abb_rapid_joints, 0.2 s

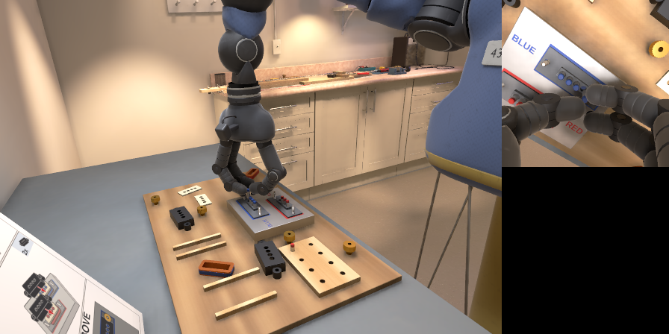R joints 124 40 -127 132 -63 9 -131, 573 -202 51, 0 0 -100, 61 -80 0, 0, tips 0 -12 158, 15 10 160, -15 9 159. Torso joints 607. Camera 749 333 319, -30 -89 -36, -94 34 -6
MoveAbsJ [123.9,39.6,-127.2,132.1,-62.9,9.4,-130.9], vmax, fine, tool0;
g_MoveTo 0.0;
Set_thumb [0.0,-11.6,158.4];
Set_index [15.2,9.7,160.2];
Set_middle [-15.2,9.3,159.3];
Set_torso [607.5];

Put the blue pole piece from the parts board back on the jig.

MoveAbsJ [122.8,40.1,-125.5,132.1,-64.3,9.3,-130.8], vmax, fine, tool0;
Set_thumb [0.0,-9.9,157.4];
Set_index [15.2,8.2,159.7];
Set_middle [-15.2,9.2,159.4];
